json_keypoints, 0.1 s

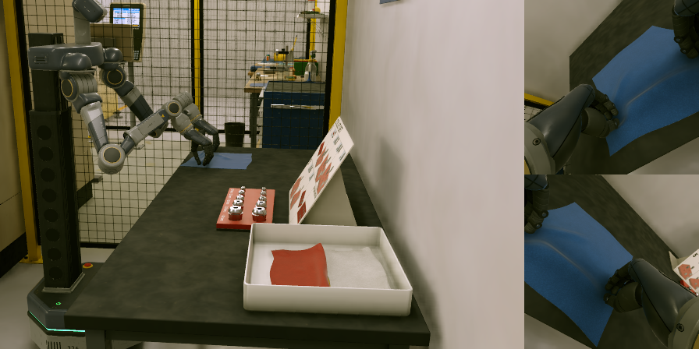R 519 -121 15, 1 0 -100, 100 5 1, 5, tips 15 36 124, 21 56 125, 4 56 125, -13 57 121, -27 59 110. L 521 73 15, 1 0 -100, -100 9 -1, 4, tips 15 -37 124, 21 -57 125, 4 -56 125, -12 -57 122, -27 -59 109. Base. Camera 801 -2194 554, -2 96 -27, 100 3 2
{"right": {"points": [517.9, -120.9, 135.2, 506.7, -121.8, 15.0, 531.7, -120.5, 15.3], "thumb": [15.0, 36.0, 124.1], "index": [20.8, 56.3, 125.1], "middle": [4.3, 56.0, 124.8], "ring": [-12.8, 57.1, 121.2], "little": [-27.2, 58.8, 109.7]}, "left": {"points": [519.9, 73.5, 135.1, 509.5, 74.1, 14.9, 533.3, 72.0, 15.2], "thumb": [15.0, -37.3, 124.1], "index": [21.4, -56.6, 124.9], "middle": [4.0, -55.9, 125.2], "ring": [-12.3, -56.9, 121.8], "little": [-27.4, -58.6, 109.2]}, "base": [0.0, 0.0, 0.000]}

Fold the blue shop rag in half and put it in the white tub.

{"right": {"points": [517.2, -120.5, 133.6, 503.3, -121.6, 13.5, 533.0, -120.1, 13.7], "thumb": [15.0, 32.0, 126.1], "index": [20.8, 55.7, 124.8], "middle": [3.5, 56.3, 125.2], "ring": [-12.8, 57.1, 121.1], "little": [-27.3, 58.9, 109.7]}, "left": {"points": [519.6, 73.8, 133.5, 508.9, 74.4, 13.4, 532.2, 72.4, 13.6], "thumb": [15.0, -36.8, 124.2], "index": [21.4, -56.7, 124.9], "middle": [3.3, -53.8, 125.1], "ring": [-12.3, -57.2, 121.9], "little": [-27.0, -58.5, 109.2]}, "base": [-8.0, 0.2, 0.000]}
